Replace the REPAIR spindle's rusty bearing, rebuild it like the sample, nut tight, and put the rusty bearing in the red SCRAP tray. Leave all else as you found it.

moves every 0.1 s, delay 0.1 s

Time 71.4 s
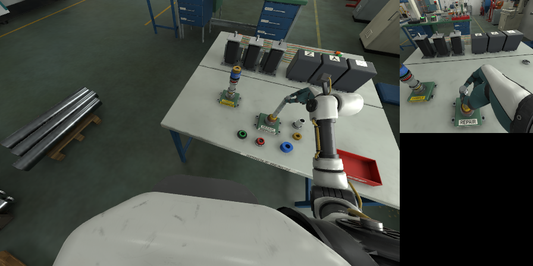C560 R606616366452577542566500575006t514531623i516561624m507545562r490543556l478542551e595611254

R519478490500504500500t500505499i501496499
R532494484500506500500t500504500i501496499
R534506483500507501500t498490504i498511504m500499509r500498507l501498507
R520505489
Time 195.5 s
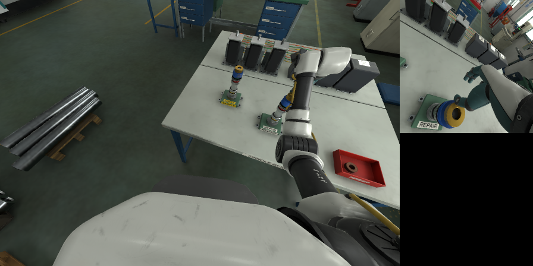C560 R616613376500600500551500586045t527523623i524583625m506584625r490540566l478539560e575600289

R486502482500486500500t485482501
R478502487499486500500t491476501
R473502495500486500500t498477501
R474500504500487501500t505484500
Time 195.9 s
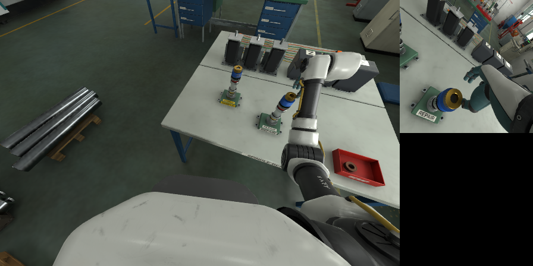C560 R612613371501600500535500594053t505516623i524583625m506584625r490540566l478539560e578604284

R477500511500487501500t508492501
R484499515500487500500t509499501
R490499518501487500500t510505501
R498499518501487500500t507510501
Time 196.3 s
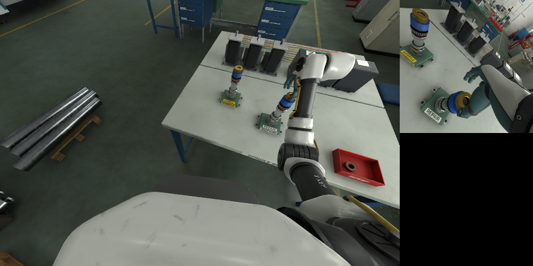C560 R605613374501600499518501598073t510495623i524583625m506584625r490540566l478539560e576604287

R505499516500487500500t501514501
R512499511500487500500t495514500
R515499504501487500500t491513500
R516499494501486499500t489512500
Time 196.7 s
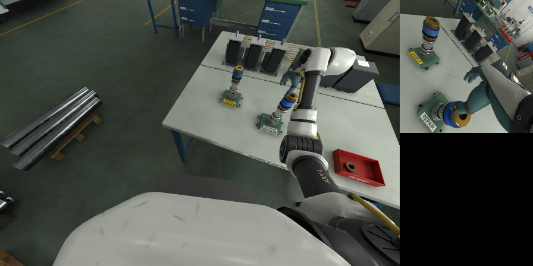C560 R606613380500600499501501600066t530502624i524583625m506584625r490540566l478539560e578598291

R515500486500486499500t485505500
R508500480500486499500t484495500
R499500477500486500500t485487501
R489500478500486500500t490482502
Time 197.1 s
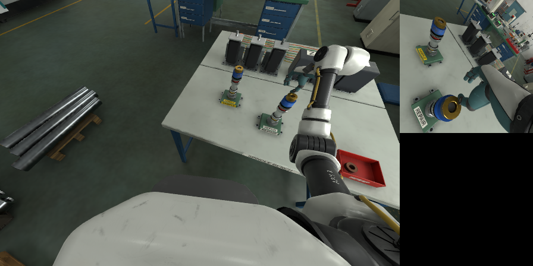C560 R610613377500600500484500599041t516527622i524583625m506584625r490540566l478539560e584596287

R482500481500486500500t498481501
R477499489500487500500t504486501
R475499496500487500500t509492501
R476499505500487500500t511498501
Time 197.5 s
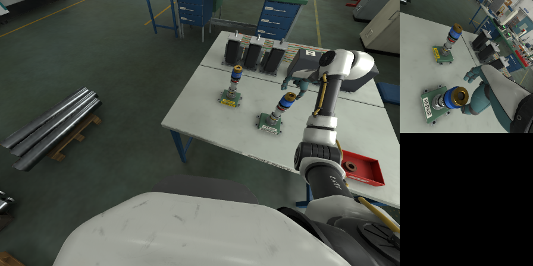C560 R605613371501600500466500594064t502505623i524583625m506584625r490540566l478539560e586599284

R479499511500487501500t511504501
R485498515500487501500t509510501
R492499518500486500500t502514501
R502499517501486500500t496515500
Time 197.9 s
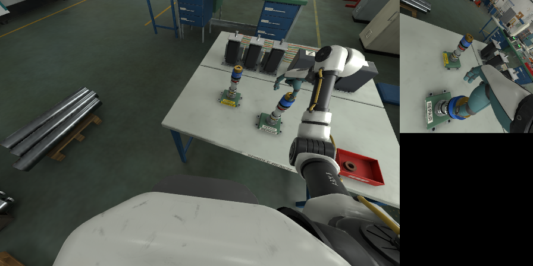C560 R598613374500600499450501587072t522497624i524583625m506584625r490540566l478539560e583597289

R509499513501486500500t492513500
R516499505501487500500t485511500
R519500497500486499500t482502500
R516500487500486499500t484495500
